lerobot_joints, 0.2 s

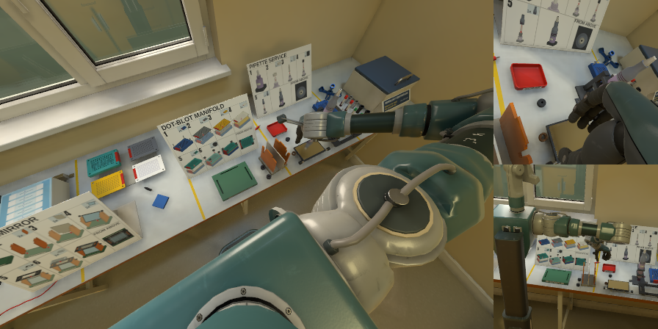R joints 81 97 -118 126 -156 63 -75, 351 -440 231, 1 0 -100, 66 -76 1, 33, tips 15 22 125, 21 70 126, 4 70 125, -12 71 122, -28 74 109. Torso joints 880. Base. Head -31 63. Camera 104 -39 800, 39 -23 -89, -52 -86 0
{"j1.pos": 80.7, "j2.pos": 97.0, "j3.pos": -118.0, "j4.pos": 125.6, "j5.pos": -155.8, "j6.pos": 62.7, "j7.pos": -74.9, "grip.pos": 35, "thumb_x.pos": 15.0, "thumb_y.pos": 22.0, "thumb_z.pos": 124.5, "index_x.pos": 20.9, "index_y.pos": 70.4, "index_z.pos": 125.7, "middle_x.pos": 4.0, "middle_y.pos": 70.4, "middle_z.pos": 125.4, "ring_x.pos": -12.5, "ring_y.pos": 70.8, "ring_z.pos": 121.8, "little_x.pos": -27.6, "little_y.pos": 74.3, "little_z.pos": 109.2, "t1.pos": 879.7, "forward.pos": 0.0, "left.pos": 0.0, "turn_left.pos": 0.0, "pan.pos": -31.0, "tilt.pos": 63.2}

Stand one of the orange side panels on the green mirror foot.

{"j1.pos": 79.5, "j2.pos": 84.3, "j3.pos": -118.6, "j4.pos": 120.9, "j5.pos": -149.9, "j6.pos": 75.6, "j7.pos": -55.2, "grip.pos": 31, "thumb_x.pos": 15.0, "thumb_y.pos": 25.0, "thumb_z.pos": 124.5, "index_x.pos": 21.0, "index_y.pos": 67.9, "index_z.pos": 125.7, "middle_x.pos": 4.0, "middle_y.pos": 68.4, "middle_z.pos": 125.5, "ring_x.pos": -12.5, "ring_y.pos": 68.7, "ring_z.pos": 121.8, "little_x.pos": -27.6, "little_y.pos": 71.1, "little_z.pos": 109.2, "t1.pos": 879.7, "forward.pos": 0.0, "left.pos": 0.0, "turn_left.pos": 0.0, "pan.pos": -31.0, "tilt.pos": 63.2}
